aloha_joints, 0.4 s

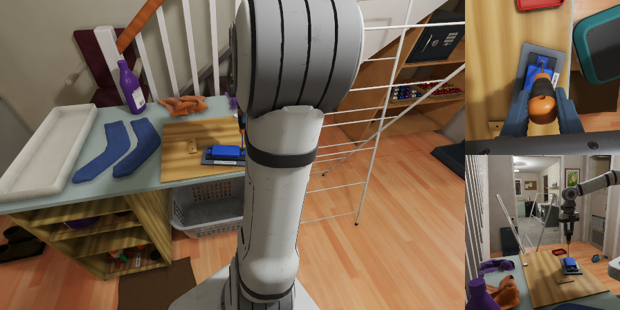R joints 29 6 102 -1 72 -103, 444 -217 194, -1 0 -100, -96 28 1, 27. Torso joints 323. Camera -8 107 567, 60 -38 -70, -53 -85 0
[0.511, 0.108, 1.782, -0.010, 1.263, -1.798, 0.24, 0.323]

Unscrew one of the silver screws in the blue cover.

[0.512, 0.100, 1.772, -0.009, 1.278, -1.691, 0.15, 0.323]
